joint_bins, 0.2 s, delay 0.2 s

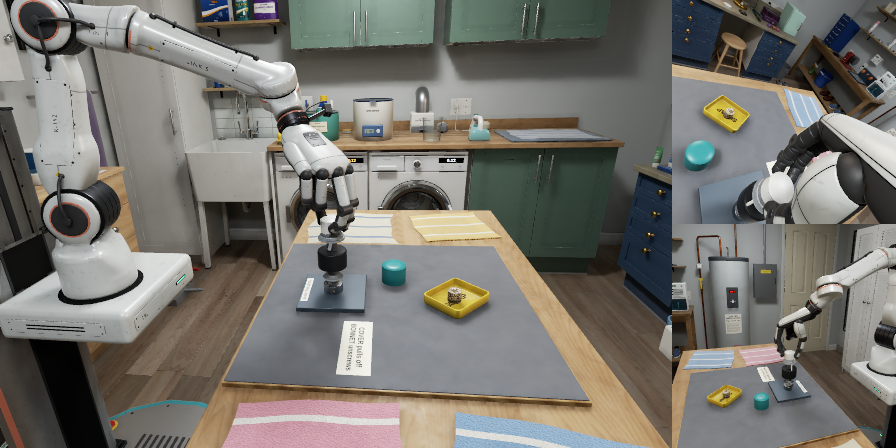R joints -15 -1 114 -56 63 63, 582 33 1046, 0 1 -100, 70 -71 -1, 35, tips 23 37 176, 34 94 179, 8 93 177, -15 61 80, -31 59 73. Torso joints 486. Camera 698 -741 1331, -12 93 -35, 99 12 -3

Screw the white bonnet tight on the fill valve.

126 153 97 117 188 156 37 128 128 128 128 128 128 128 128 128 128 128 128 128 128 128 128
